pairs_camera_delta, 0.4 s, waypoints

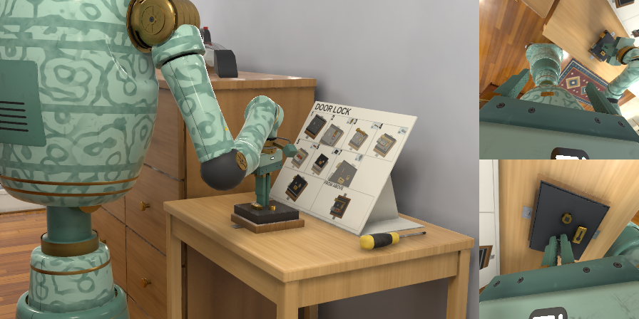R 56 100 1642, -1 99 17, -52 14 -84, 8. L -194 -215 1735, 7 100 -1, 76 -6 -65, 110. Base. Camera 1237, 1 -98 -18

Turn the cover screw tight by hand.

R: position x=-1 y=-1 z=+0 rotation rx=+0.6 ry=-23.6 rz=-4.1 grip=+15 | L: position x=+0 y=+0 z=+0
